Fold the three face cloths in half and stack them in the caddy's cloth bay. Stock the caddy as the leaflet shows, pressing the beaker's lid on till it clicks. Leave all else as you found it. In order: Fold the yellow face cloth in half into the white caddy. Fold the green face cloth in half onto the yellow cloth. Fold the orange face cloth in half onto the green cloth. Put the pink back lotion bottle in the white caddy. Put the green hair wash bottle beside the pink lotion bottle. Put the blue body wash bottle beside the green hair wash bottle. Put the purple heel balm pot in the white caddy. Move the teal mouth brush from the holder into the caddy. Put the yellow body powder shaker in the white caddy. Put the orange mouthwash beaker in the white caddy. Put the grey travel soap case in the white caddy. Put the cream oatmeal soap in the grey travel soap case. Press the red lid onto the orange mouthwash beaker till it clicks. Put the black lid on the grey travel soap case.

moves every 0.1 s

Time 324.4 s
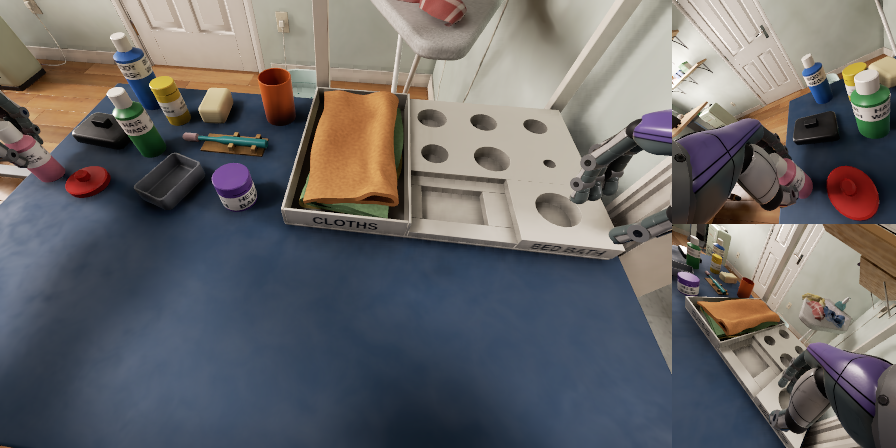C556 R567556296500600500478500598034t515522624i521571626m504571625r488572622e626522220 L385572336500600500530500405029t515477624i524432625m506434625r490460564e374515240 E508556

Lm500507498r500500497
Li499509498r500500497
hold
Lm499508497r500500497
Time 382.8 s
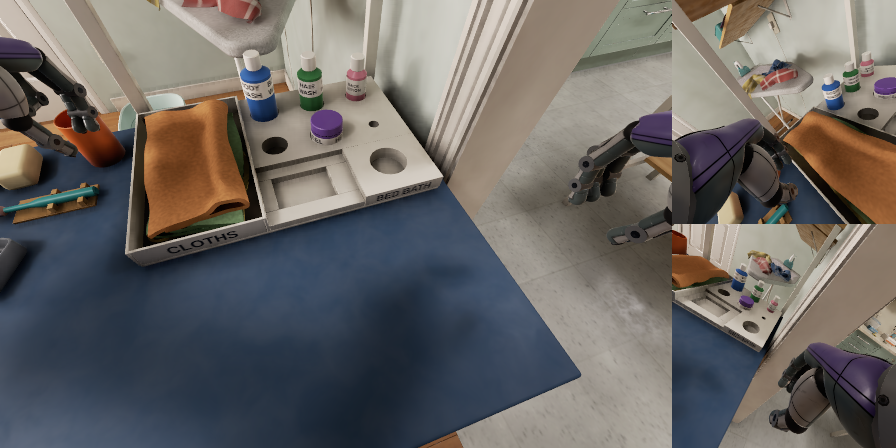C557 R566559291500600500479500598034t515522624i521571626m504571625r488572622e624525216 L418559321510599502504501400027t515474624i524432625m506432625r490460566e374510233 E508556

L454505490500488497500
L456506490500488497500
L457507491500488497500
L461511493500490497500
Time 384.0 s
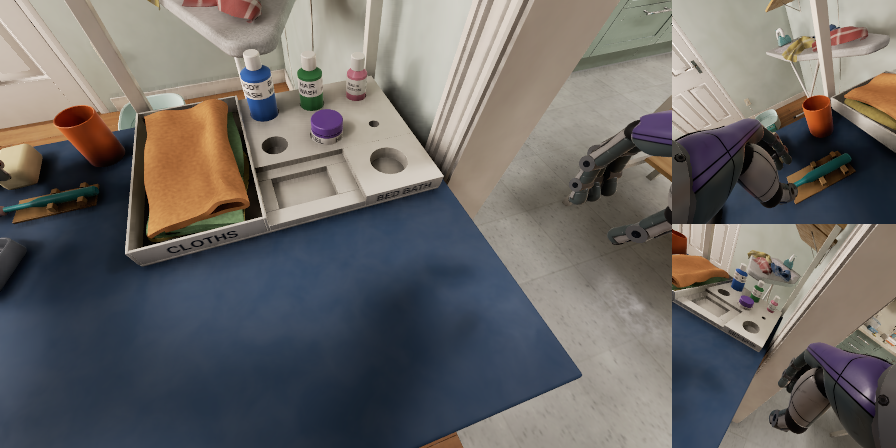C557 R566559291500600500479500598034t515522624i521571626m504571625r488572622e624525216 L383576314520598505530499405027t515474624i524432625m506432625r490460566e377503218 E508556

L500515500
L500513500
L500510500
L500509500
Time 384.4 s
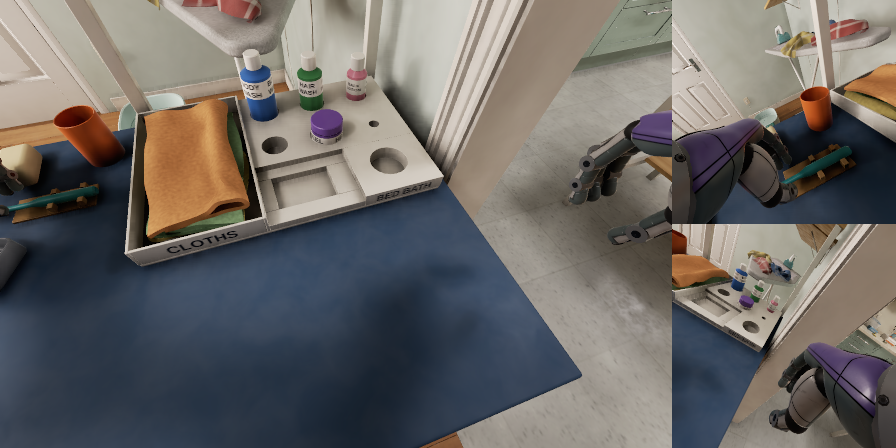C557 R566559291500600500479500598034t515522624i521571626m504571625r488572622e624525216 L383581314520598505530499404027t515474624i524432625m506432625r490460566e376504220 E508556

L500508500
L500507500
L500507500
hold
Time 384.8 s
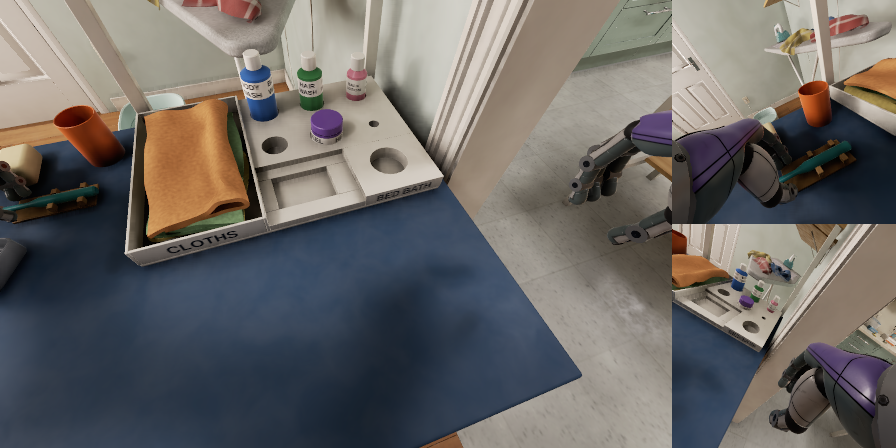C557 R566559291500600500479500598034t515522624i521571626m504571625r488572622e624525216 L383584314520598505530499404027t515474624i524432625m506432625r490460566e376504221 E508556

L500502500
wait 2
Lt500499500i500501500m500502500
Lt500495500i500504500m500505500
Lm500505500
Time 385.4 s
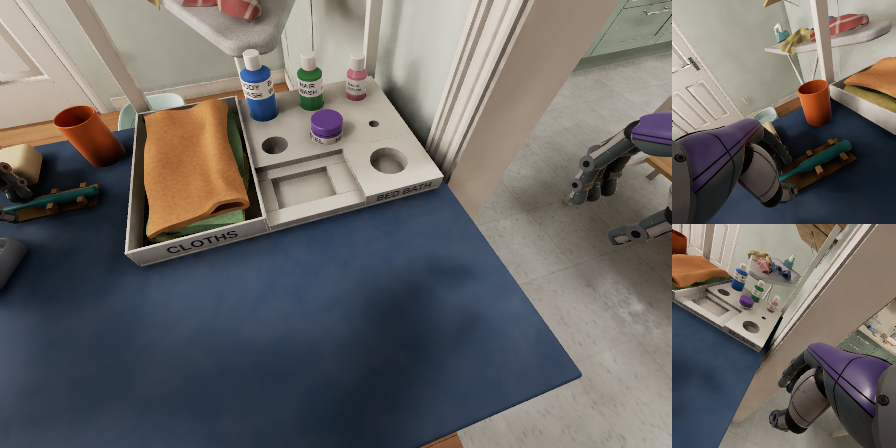C557 R566559291500600500479500598034t515522624i521571626m504571625r488572622e624525216 L383584314520598505530499405024t515473624i524434625m506434625r490460566e375505221 E508556

Lt500496500i500504500m500505500
Lt500496500i500504500m500505500
Li500504500m500505500
Lt500496500i500504500m500505500
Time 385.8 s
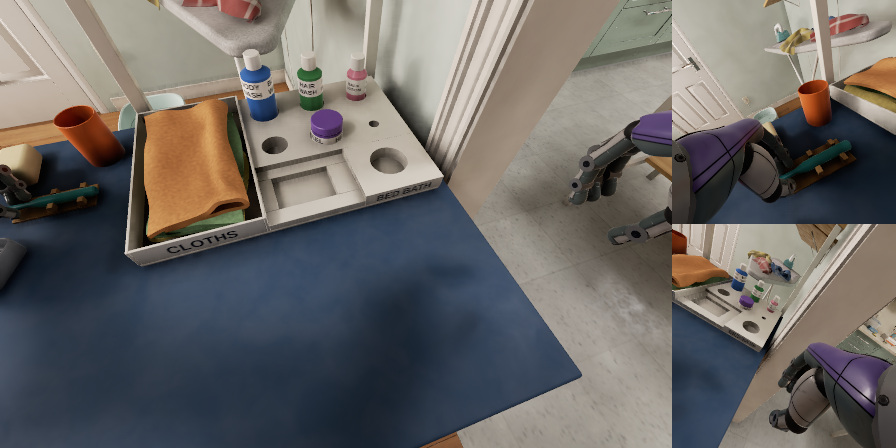C557 R566559291500600500479500598034t515522624i521571626m504571625r488572622e624525216 L383584314520598505530499405013t515467624i524439625m506441625r490460566e376505221 E508556

Lt500496500i500504500m500505500
Lt500496500i500504500m500505500
Lt500496500i500505500m500505500
Lt500501500i500505500m500501499
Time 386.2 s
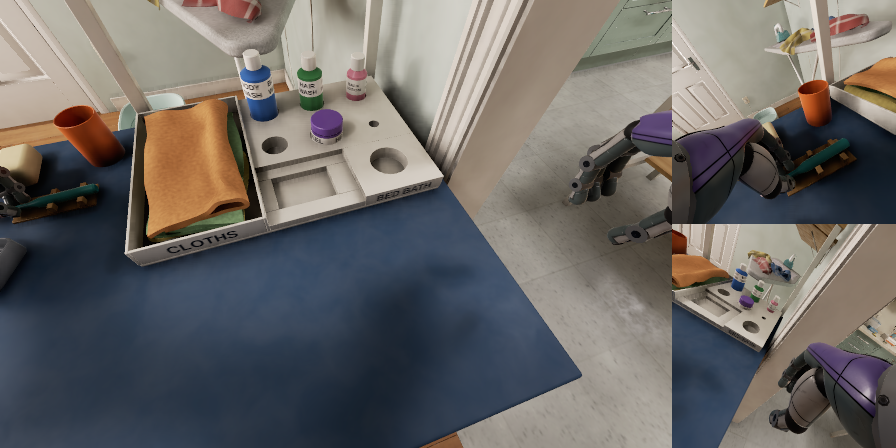C557 R566559291500600500479500598034t515522624i521571626m504571625r488572622e624525216 L383584314520598506530499405005t515464625i524444625m506445626r490460566e376504221 E508556

Li500505500m500500499
Lt500496499i500501500m500503499
Lt501490497i499502498m500505498r500500498
Lr500500497
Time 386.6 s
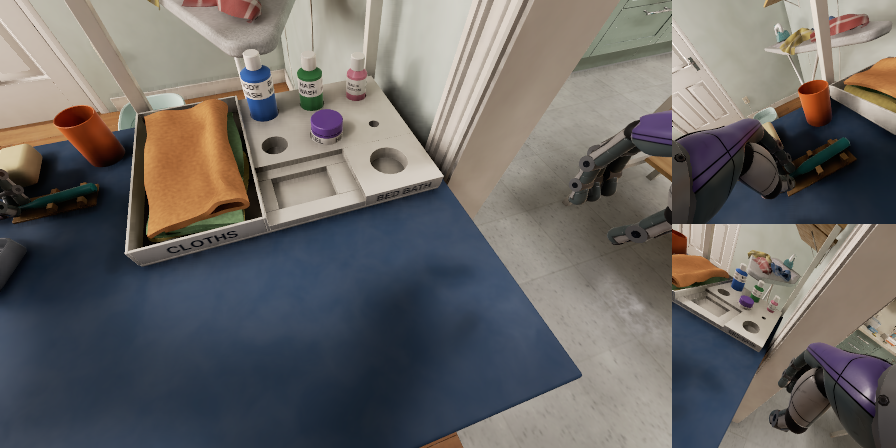C557 R566559291500600500479500598034t515522624i521571626m504571625r488572622e624525216 L383584314520598506530499405001t515463624i524447625m506447625r490460566e376504221 E508556

Lt500493498i499502499m500505498r500500497
Lr500500497
Lr500499498
Lr500499498
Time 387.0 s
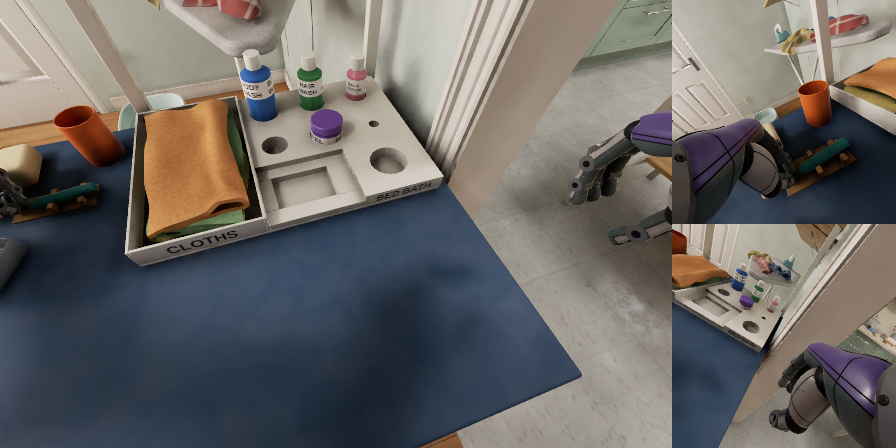C557 R566559291500600500479500598034t515522624i521571626m504571625r488572622e624525216 L383584314520598506530499404000t515461624i523449624m507448625r490459562e376504221 E508556

Lt500496499
Lt500498500m500502499r500501500
Lt500501500i500499500m500499500r500501501
hold
Lt500502500i500497500m500498500
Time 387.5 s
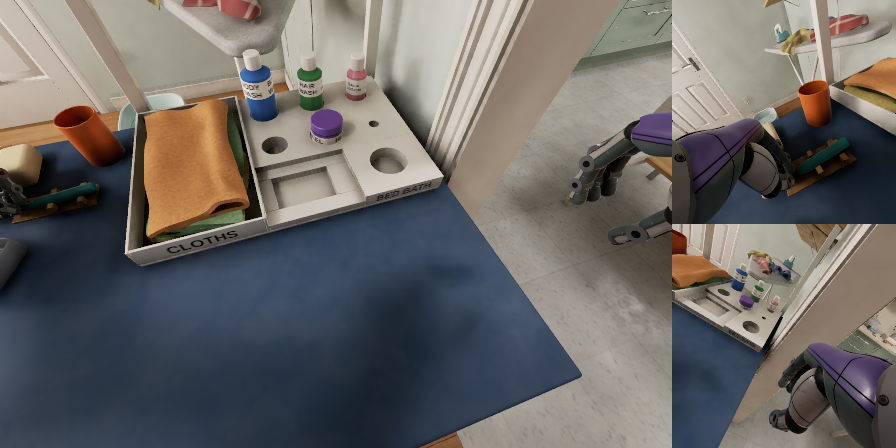C557 R566559291500600500479500598034t515522624i521571626m504571625r488572622e624525216 L383584314520598506530499404000t516462624i523448624m507447625r490460562e376504221 E508556

Lt500503500i500497500m500497500
Lt500505500i500494500m500494500
Lt500512500i501489501m500487500r500500502
Lt500512500i501487501m500487500r500500503
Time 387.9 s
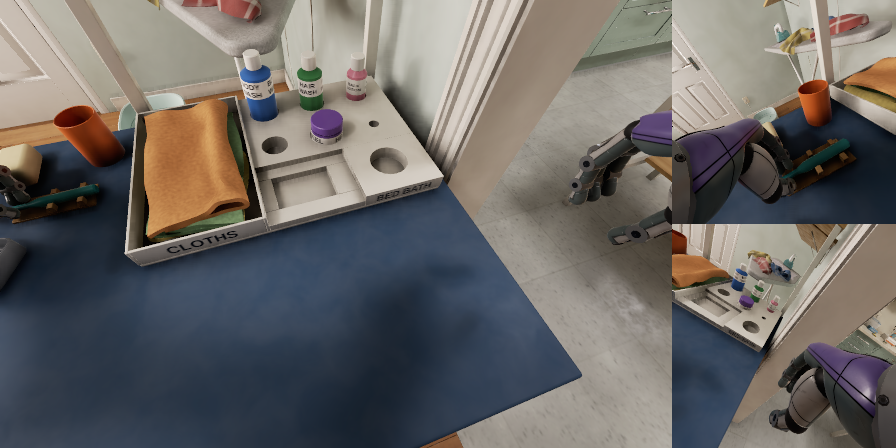C557 R566559291500600500479500598034t515522624i521571626m504571625r488572622e624525216 L383584314520598505530499405018t516470624i523439625m507437625r490460563e376505221 E508556

Lt500507500r500500503
Lr500500502
Li500498500
Lr500500501
L505500502500499501500
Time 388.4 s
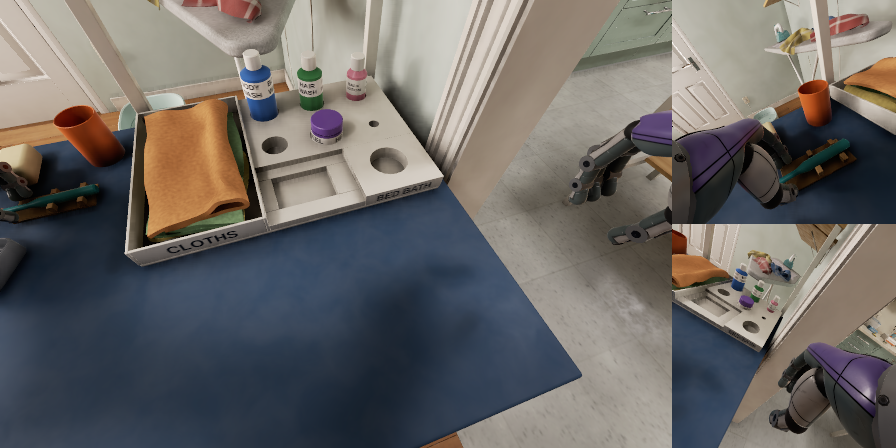C557 R566559291500600500479500598034t515522624i521571626m504571625r488572622e624525216 L383584314520598505530499405029t516475624i524431625m507431625r490460566e376505221 E508556

L511500503500499503500
L514501504499499504500
L513501504499500504500m499500500
L509501503
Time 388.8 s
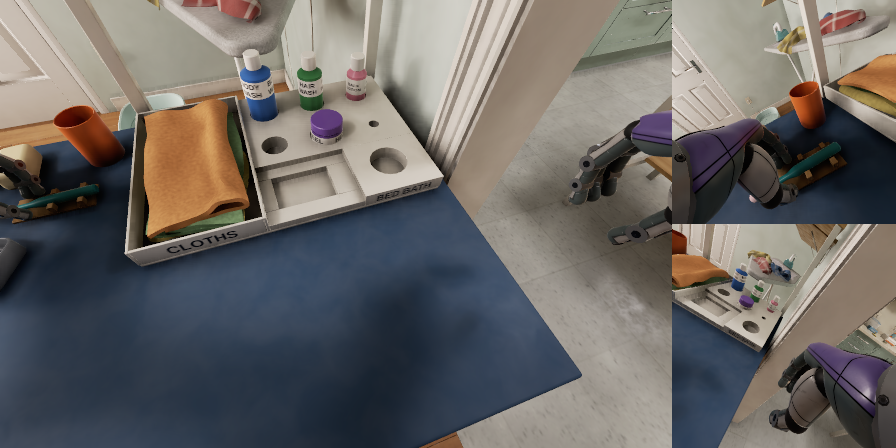C557 R566559291500600500479500598034t515522624i521571626m504571625r488572622e624525216 L387584316516599505531500405029t516475624i524431625m507431625r490460566e375506223 E508556

L504501502
L502501501
hold
hold
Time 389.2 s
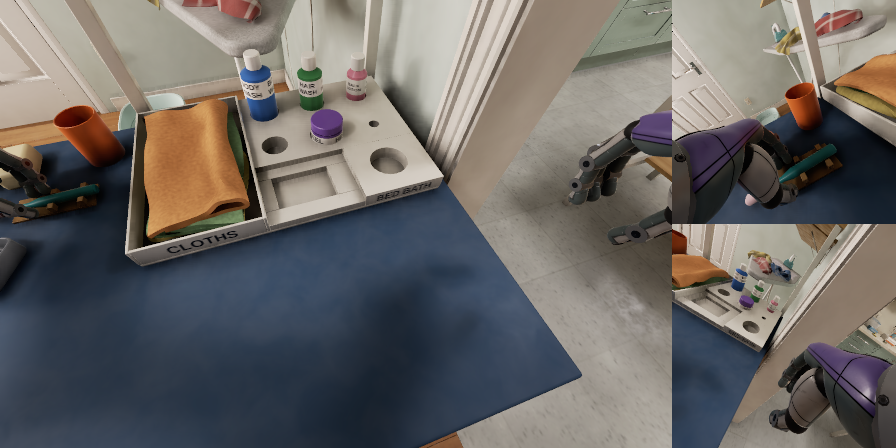C557 R566559291500600500479500598034t515522624i521571626m504571625r488572622e624525216 L389584316515599505531500405029t516475624i524431625m506432625r490460566e375506223 E508556

L500501500
Li500501500m501501500
Lt499497500i500504500m501504500
L500502500
Lt500497500i500504500m500504500
Lt500497500i500504500m499504500
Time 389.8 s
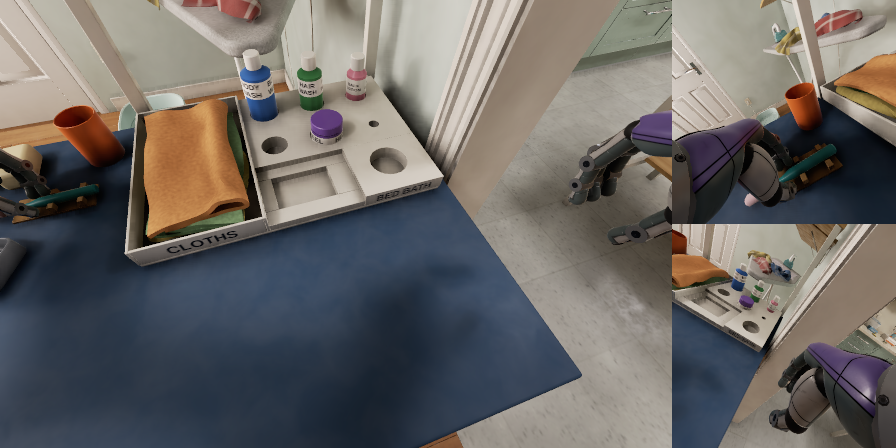C557 R566559291500600500479500598034t515522624i521571626m504571625r488572622e624525216 L388584316515599505530500405021t515472624i524436625m507435624r490460566e375506223 E508556

Li500504500m499504501
Lt500497501i500505500
Lt500497501i500505500m500503501
Lt500496500i500505500m500504500
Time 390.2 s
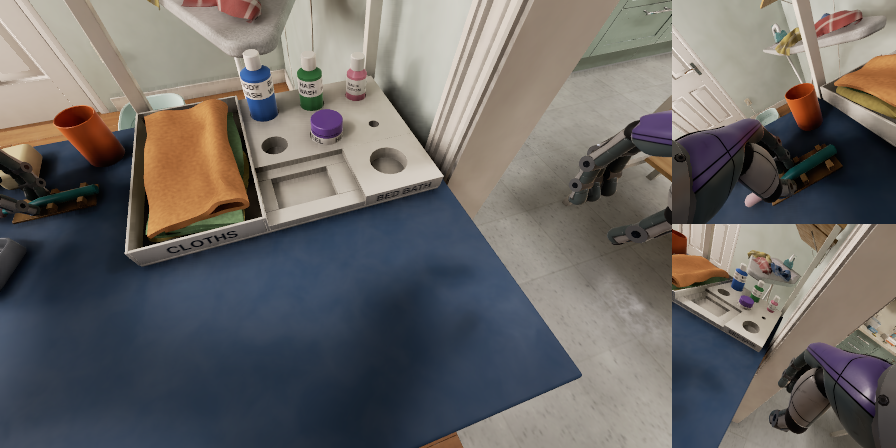C557 R566559291500600500479500598034t515522624i521571626m504571625r488572622e624525216 L388584316515599505530501405013t515469625i524441625m506439625r490460566e375506223 E508556

Lt500494500i500505500m500505500
Lt500499500i499500500m500505500
Lm500504501
Li499500499m500504500
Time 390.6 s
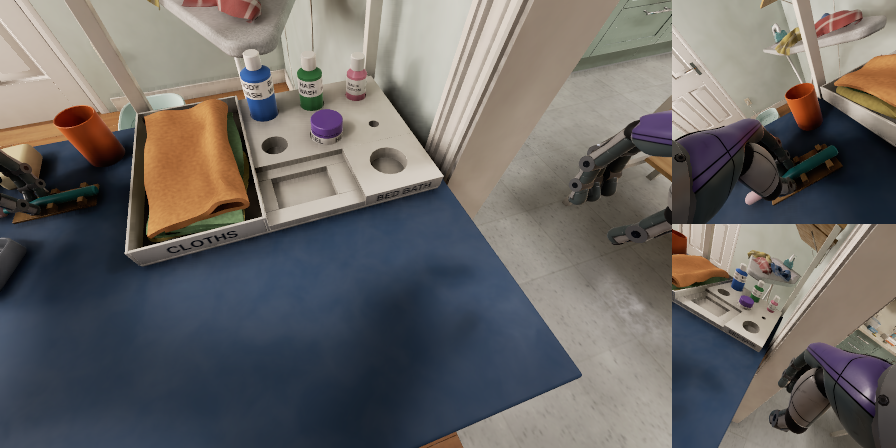C557 R566559291500600500479500598034t515522624i521571626m504571625r488572622e624525216 L388584316515599505530500405010t515468625i523441626m506444625r490460566e375506223 E508556

Lm500505500
Lt500496499i500501500m500501500
Lt501490497i500504499m500501499r500500499
Lt501485495i499506498m500503498r500500497
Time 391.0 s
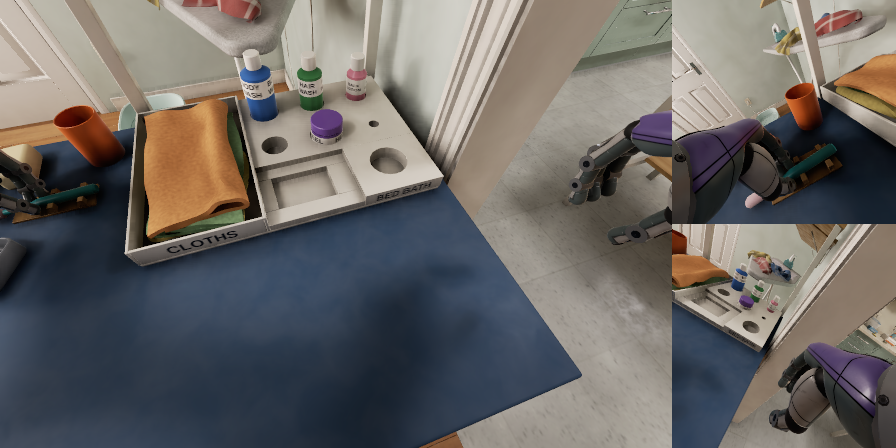C557 R566559291500600500479500598034t515522624i521571626m504571625r488572622e624525216 L388584316515599505530500405008t515466624i524442626m506446625r490460565e375506223 E508556

Lt501483494i499508497m500505497
Lt501485495r500500497
L500500500r500500497
L500499500
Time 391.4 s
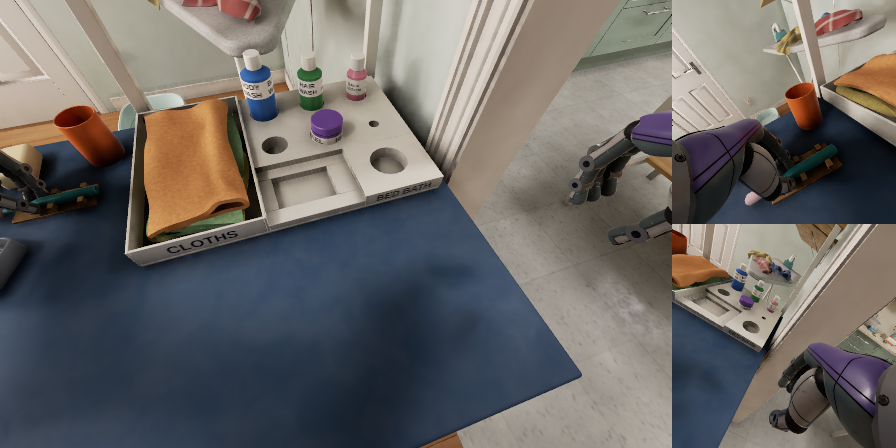C557 R566559291500600500479500598034t515522624i521571626m504571625r488572622e624525216 L388584316515599505530500405006t515465624i524442625m507446624r490460561e375506223 E508556

L500498500t501487496i499507498m499505498r500500497
L500495500t501490497i499505498m499504498
L500492500r500499497
L500490499m500504498
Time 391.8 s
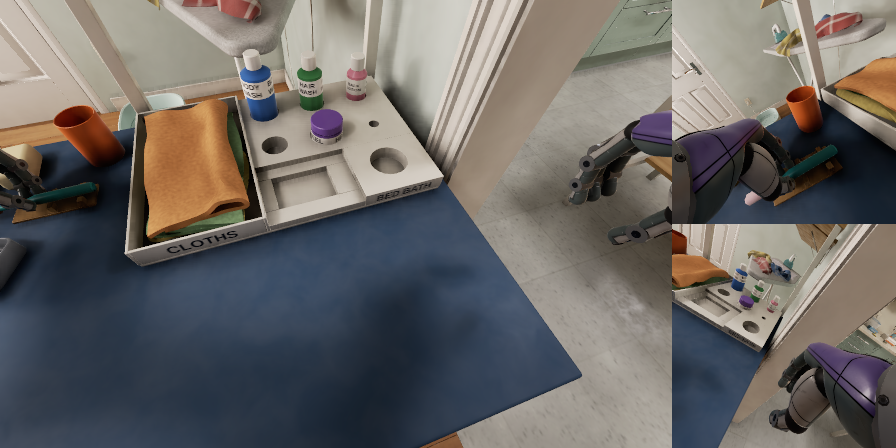C557 R566559291500600500479500598034t515522624i521571626m504571625r488572622e624525216 L389582316515599505530500405007t515466624i524442625m506445625r490459558e375505223 E508556

L500490499r500499498
L500486500
L500480501
L500477500i499506498r500499499
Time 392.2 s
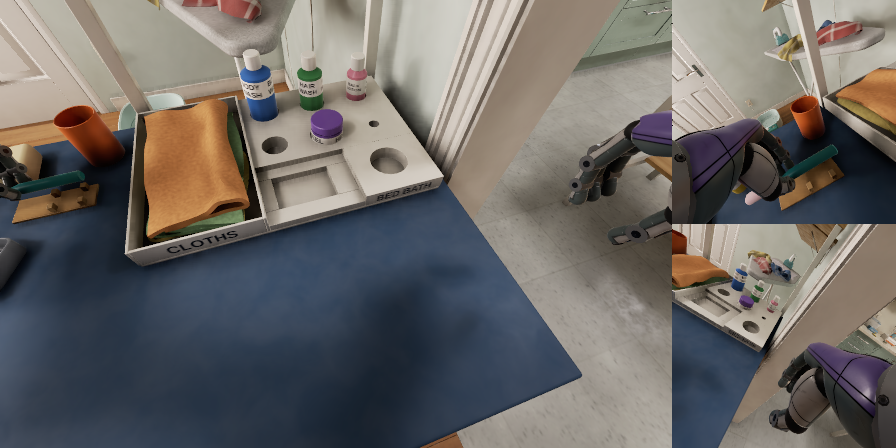C557 R566559291500600500479500598034t515522624i521571626m504571625r488572622e624525216 L389575316515599505531500405007t515466624i524442625m507445625r490458557e376503221 E508556

L500477500
L500484500
hold
L500499500
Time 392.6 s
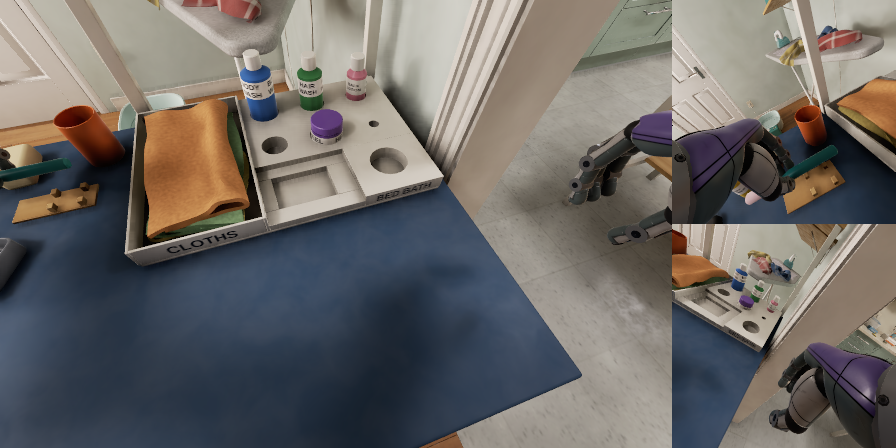C557 R566559291500600500479500598034t515522624i521571626m504571625r488572622e624525216 L389570316515599505531500405007t515466624i524442625m507445625r490458556e377501219 E508556

hold
L500499500
L503495501503504503500
L508490502507509506500
L511487503510512508500
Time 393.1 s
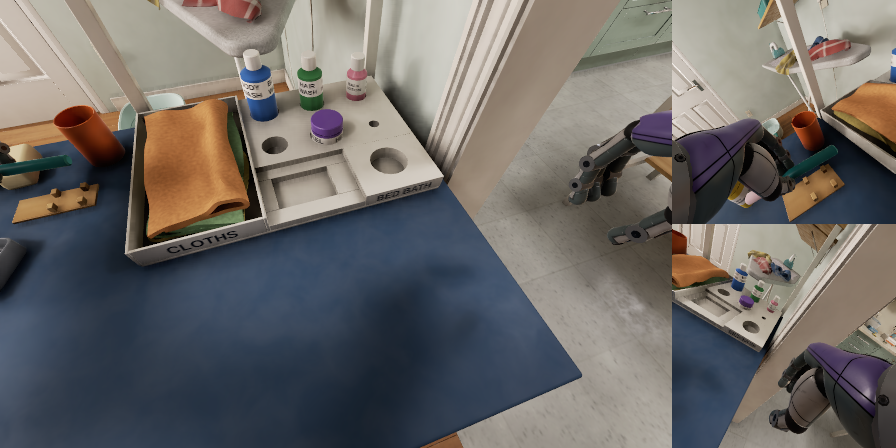C557 R566559291500600500479500598034t515522624i521571626m504571625r488572622e624525216 L390567317510599510523507403007t515466624i524442625m507445625r490458556e377501218 E508556

L511486502510512508500
L511486502511513508500
L511486502510513508500
L510487503510513508500
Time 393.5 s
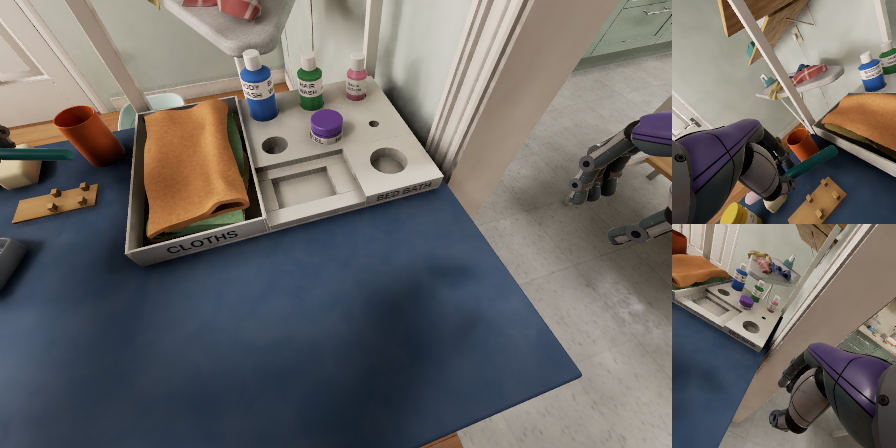C557 R566559291500600500479500598034t515522624i521571626m504571625r488572622e624525216 L395561318501597524503524403007t515466624i524442625m507445625r490458556e378499214 E508556

L510486503510513508500
L510487502510512508500t502490498m499504499r500499500
L511487502510512508500
L512488503510513508500
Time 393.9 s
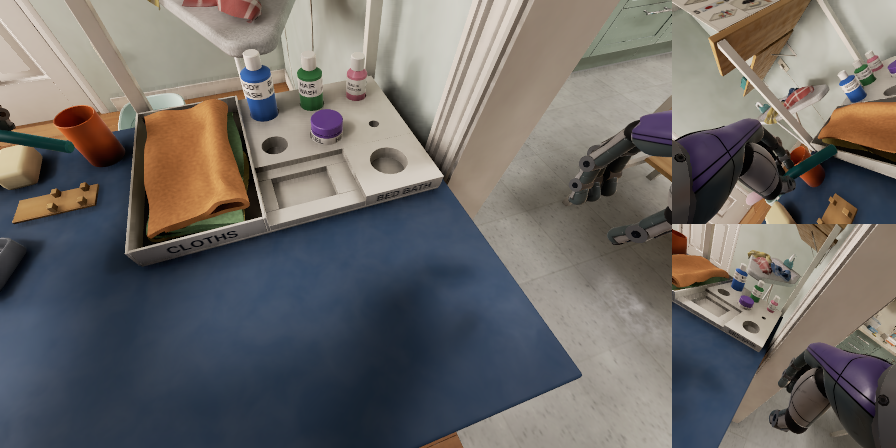C557 R566559291500600500479500598034t515522624i521571626m504571625r488572622e624525216 L399555320496592538482537409007t515466625i524442625m506445625r490457556e379499210 E508556

L514488504510513509500
L517490505510512509500
L521491506510513508500
L524493507510513508500
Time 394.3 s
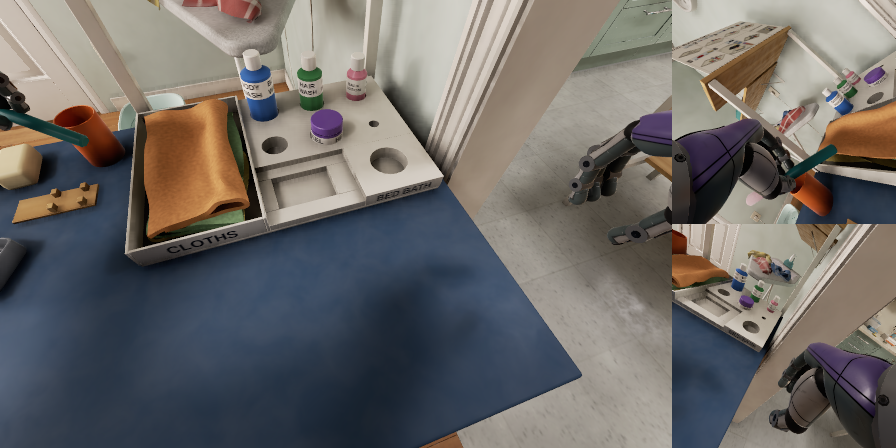C557 R566559291500600500479500598034t515522624i521571626m504571625r488572622e624525216 L406551323493585552461545420007t515466625i524442625m506445625r490457556e378502210 E508556

L526493508510513508500
L528493509510513508500
L528494509510513508500
L528495508510513508500
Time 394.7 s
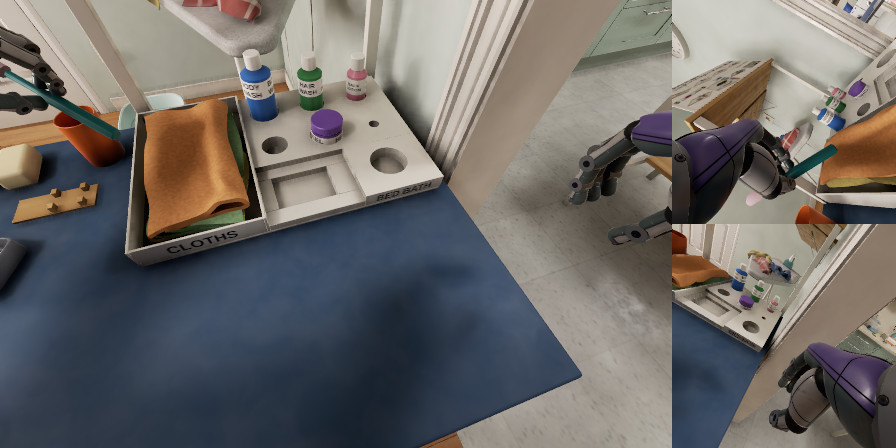C557 R566559291500600500479500598034t515522624i521571626m504571625r488572622e624525216 L418548327494576565441550436007t515466625i524442625m506445625r490457556e376509213 E508556

L528494508511513508500
L527494508510512508500
L527494509510513508500
L527494509510513508500
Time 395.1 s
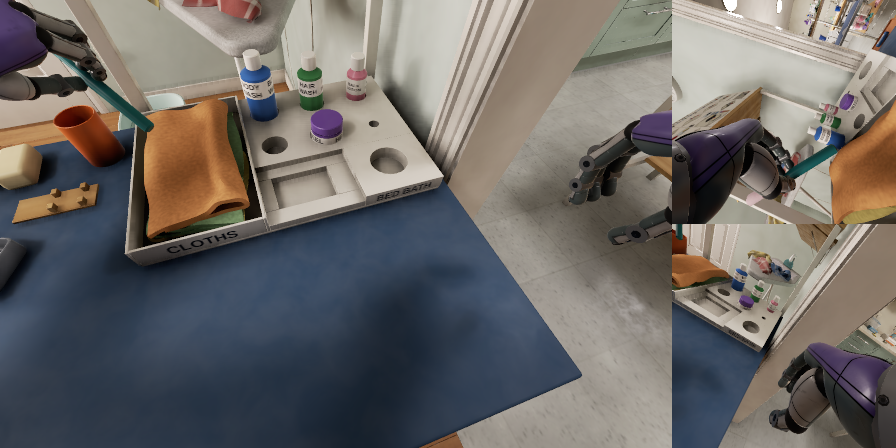C557 R566559291500600500479500598034t515522624i521571626m504571625r488572622e624525216 L429545331499565576425550456007t515466625i524442625m506445625r490457556e373515220 E508556

L526494509510513508500t502489497i498507498m500504498
L527494509510513508500
L527494509510512509500
L527494509511513509500
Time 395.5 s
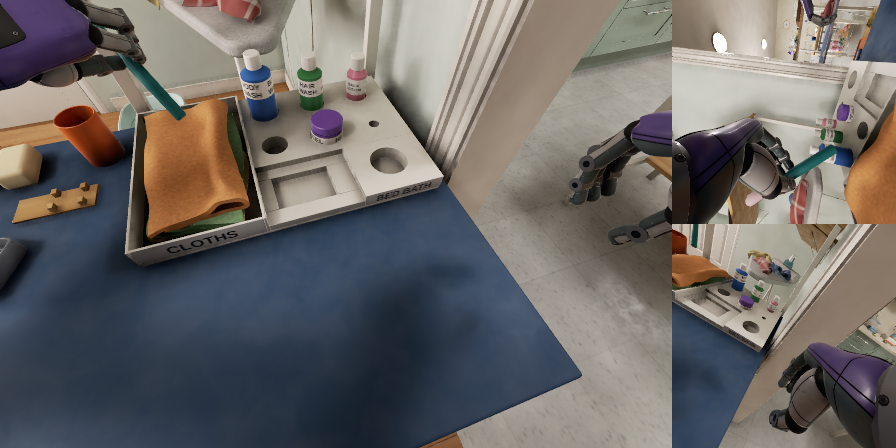C557 R566559291500600500479500598034t515522624i521571626m504571625r488572622e624525216 L441542335506554584413545478007t515466625i523442625m506446625r490457556e373517229 E508556

L526495509510513508500
L524495508509512507500
L520495507507509506500
L518495506507508505500
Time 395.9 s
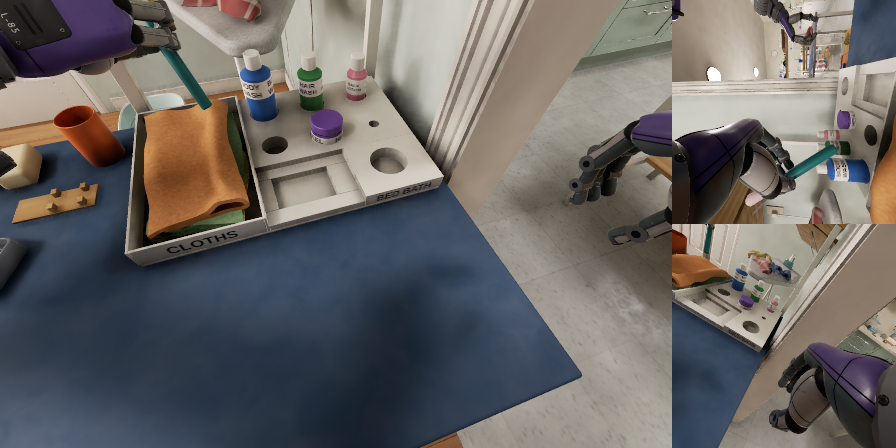C557 R566559291500600500479500598034t515522624i521571626m504571625r488572622e624525216 L451540338514544589407537497007t515466625i523442625m506446625r490457556e373517238 E508556

L517497506506508505500
L515498505506507504500
L515498505505507504500
L515497505505507504500
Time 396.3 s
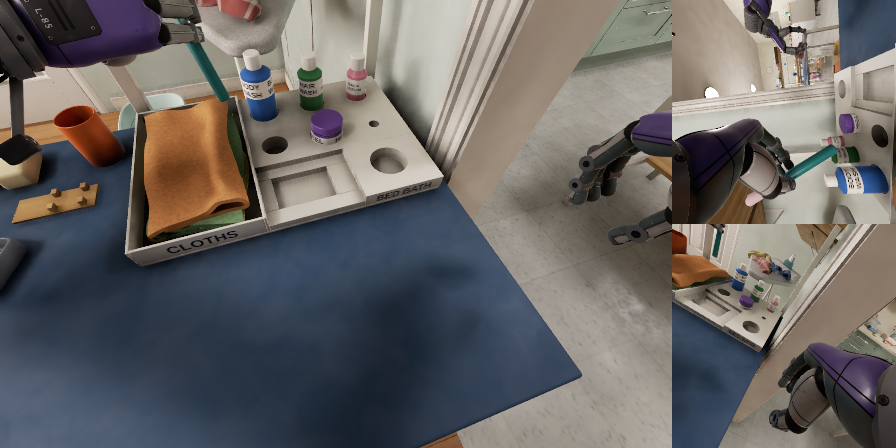C557 R566559291500600500479500598034t515522624i521571626m504571625r488572622e624525216 L457538340521538590405531509007t515466625i523442625m506446625r490457556e374517245 E508556

L516499505504506504500
L517500505504504504500
L518500505504503503500
L518500504504504503500
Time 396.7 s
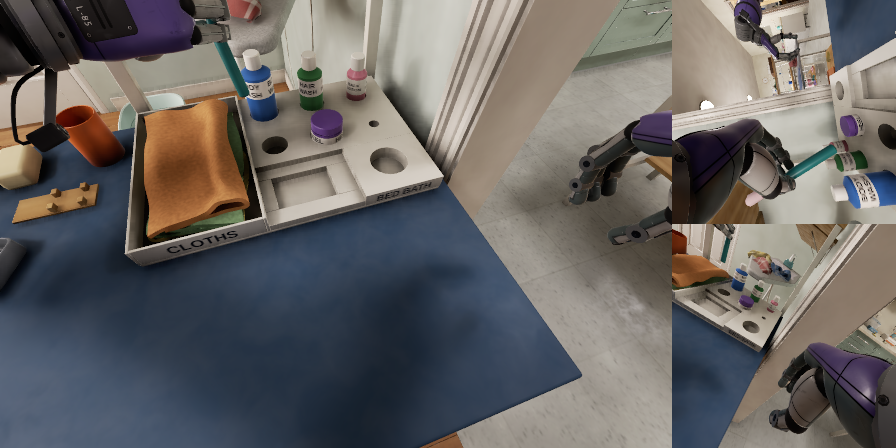C557 R566559291500600500479500598034t515522624i521571626m504571625r488572622e624525216 L465538342525534591405525516007t515466625i523442625m506446625r490457556e376516252 E508556

L519501505504504503500
L523501506505504504500
L525502506505504504500
L528502507505505505500t501490497
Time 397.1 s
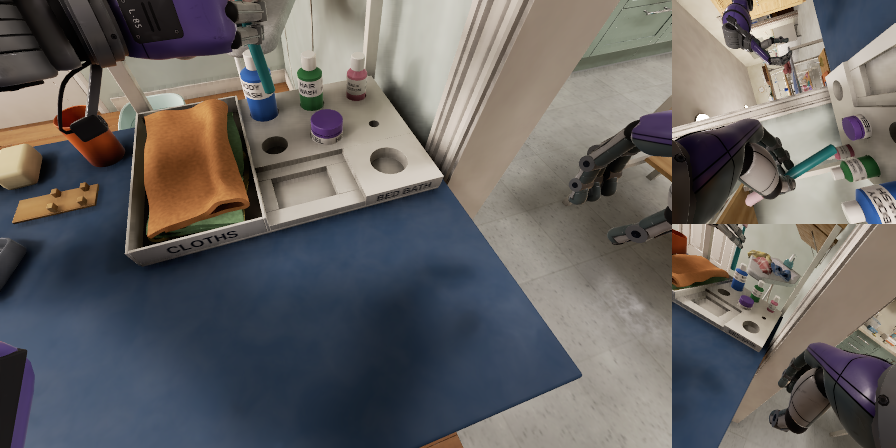C557 R566559291500600500479500598034t515522624i521571626m504571625r488572622e624525216 L474539345528529591405518524007t515466625i523442625m506446625r490457556e379518261 E508556

L534502508506507506500
L539502509507507506500
L542503510508507507500
L540504510508507507500t502488496
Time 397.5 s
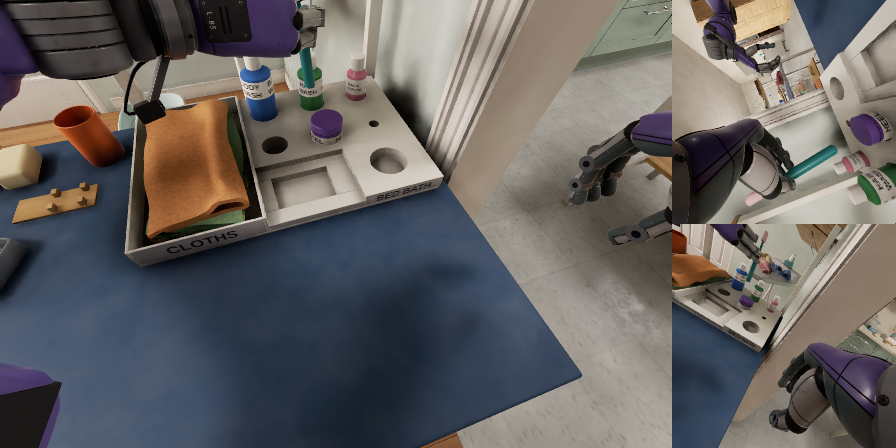C557 R566559291500600500479500598034t515522624i521571626m504571625r488572622e624525216 L491540349534523591406506534007t515466625i523442625m506446625r490457556e387518274 E508556

L539504510508508507500t501489496
L536504509507506506500t501490497
L532505507504500503500
L528506506501494501500
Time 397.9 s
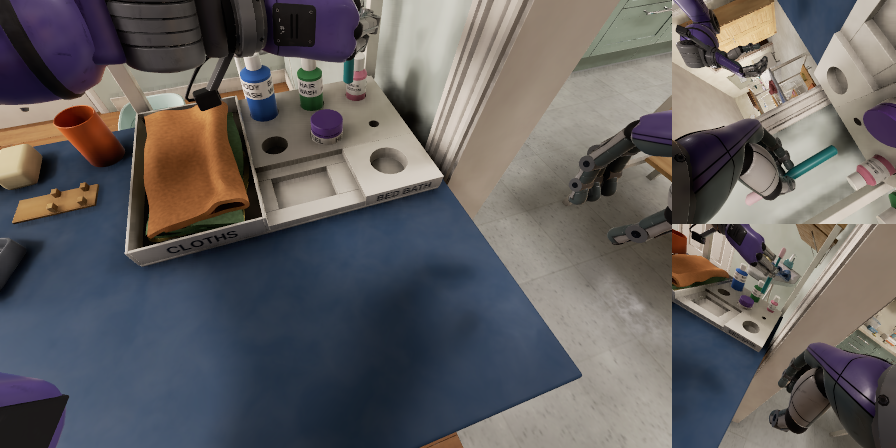C557 R566559291500600500479500598034t515522624i521571626m504571625r488572622e624525216 L505541352537519591408497538007t515466625i523443625m506446625r490457556e398518287 E508556

L525507504500492500500t502488496
L524506504500492500500t502489496
L524507504500492500500t502490497
L520506503500493500500t501490497
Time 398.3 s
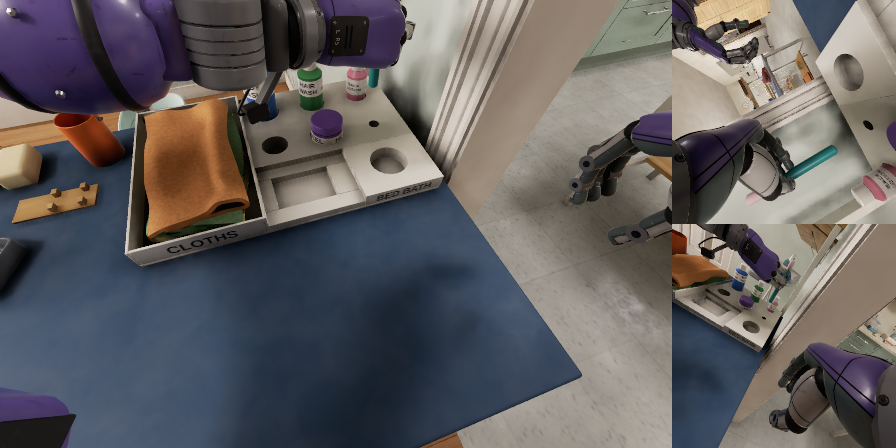C557 R566559291500600500479500598034t515522624i521571626m504571625r488572622e624525216 L515544354526519595404497527007t515466624i523443625m506446625r490457556e407522295 E508556

L511504501500496500500
hold
L500499500
hold
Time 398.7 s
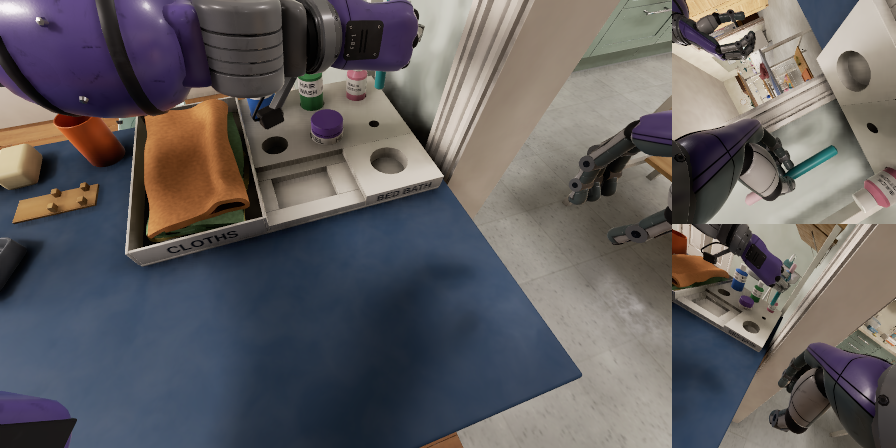C557 R566559291500600500479500598034t515522624i521571626m504571625r488572622e624525216 L517545355524519595403497525007t515466624i523443625m506446625r490457556e410523297 E508556

L500504500
L500514500
L499523500
L500527500e502516501
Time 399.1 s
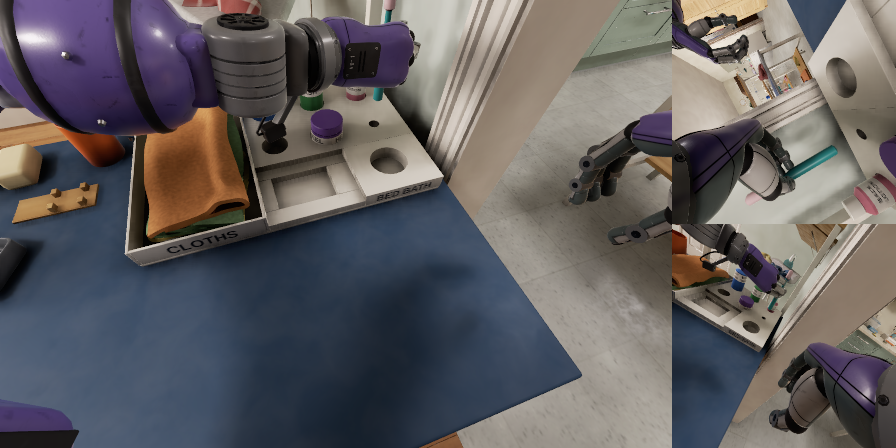C557 R566559291500600500479500598034t515522624i521571626m504571625r488572622e624525216 L516551354524519595403497525007t515466624i523443625m506446625r490457556e410527297 E508556

L500524500e503512501
L500518500e503507501
L499512500e501504500
L499510500e500503500
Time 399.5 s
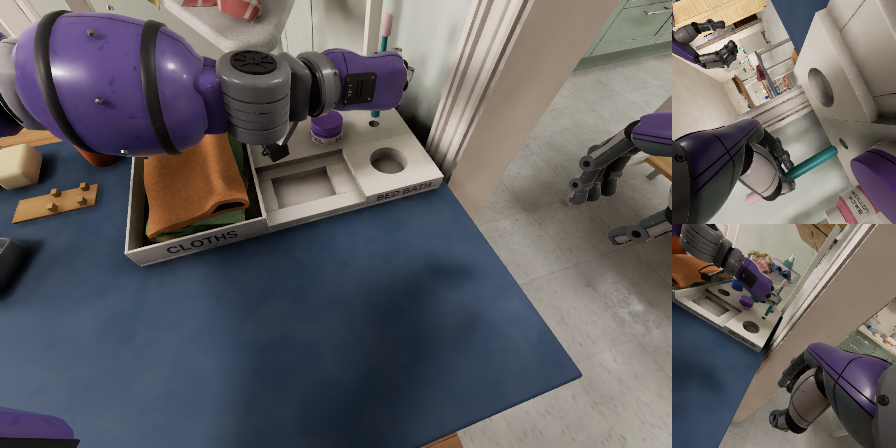C557 R566559291500600500479500598034t515522624i521571626m504571625r488572622e624525216 L516558355524519595403497525007t515466624i523443625m506446625r490457556e411530297 E508556

L500508500e502501501
Le502500501
hold
hold
L499500499
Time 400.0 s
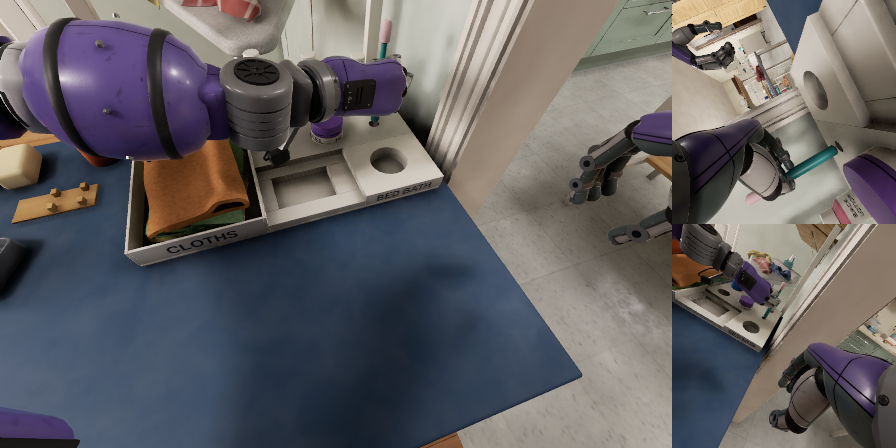C557 R566558291500600500479500598034t515522624i521571626m504571625r488572622e624525216 L516559354524519595403497525007t515466624i523443625m506446625r490457556e411531297 E508556

L499501498
L499503498
L500503499e501497501
L500504500e501495501
